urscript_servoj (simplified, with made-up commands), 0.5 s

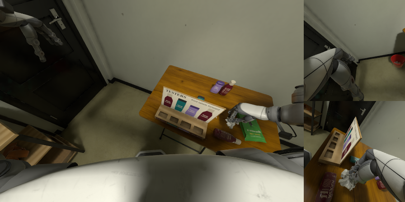R joints -15 126 -37 124 -143 -17 -136, 309 -451 126, 3 3 -100, 78 63 4, 0, tips 17 41 135, 25 54 136, 6 52 136, -11 51 132. L joints 40 73 -6 127 71 -99 48, 565 385 400, 0 0 -100, -100 0 0, 104, tips 9 10 133, 25 -112 135, 6 -113 135, -11 -113 131. Torso joints 692. Base. Camera 124 -5 637, 55 -4 -84, -7 -100 0
right: servoj([-0.2544, 2.1990, -0.6508, 2.1719, -2.4876, -0.2984, -2.3693])
right: rq_move(255)
right: set_thumb([0.017, 0.041, 0.135])
right: set_index([0.025, 0.054, 0.136])
right: set_middle([0.006, 0.052, 0.136])
right: set_ring([-0.011, 0.051, 0.132])
left: servoj([0.6976, 1.2800, -0.1061, 2.2221, 1.2448, -1.7231, 0.8417])
left: rq_move(0)
left: set_thumb([0.009, 0.010, 0.133])
left: set_index([0.025, -0.112, 0.135])
left: set_middle([0.006, -0.113, 0.135])
left: set_ring([-0.011, -0.113, 0.131])
set_torso([0.692])
set_base([0.000, 0.000, 0.0000])

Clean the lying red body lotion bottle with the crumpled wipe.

right: servoj([-0.1836, 1.9815, -0.8339, 2.1219, -2.5310, -0.3331, -2.6337])
right: set_thumb([0.019, 0.063, 0.127])
right: set_index([0.022, 0.042, 0.131])
right: set_middle([0.006, 0.046, 0.133])
left: servoj([0.6987, 1.2794, -0.1082, 2.2211, 1.2431, -1.7232, 0.8413])
set_base([0.000, 0.000, 0.0006])
